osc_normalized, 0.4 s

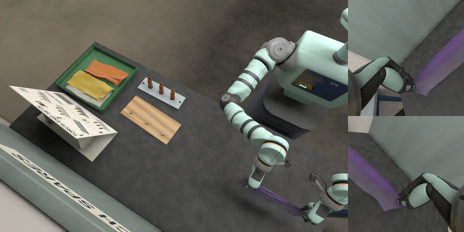R 602 -91 192, 1 0 -100, 100 0 1, 0, tips 13 24 105, 18 36 103, 3 37 104. L 603 123 192, 1 -1 -100, -100 0 -1, 0, tips 13 -23 105, 17 -34 103, 4 -35 104. Base. Camera 844 -312 1028, -38 -20 -91, -50 87 2

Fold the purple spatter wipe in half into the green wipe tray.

[-0.072, -0.004, 0.061, 0.000, 0.000, 0.000, 1.00, 0.000, 0.000, 0.000, 0.000, 0.000, 0.000, 0.000, 0.000, 0.000, -0.072, -0.007, 0.057, 0.000, -0.005, -0.018, 1.00, 0.000, 0.000, 0.000, 0.000, 0.000, 0.000, 0.000, 0.000, 0.000, 0.000, 0.000, 0.000]
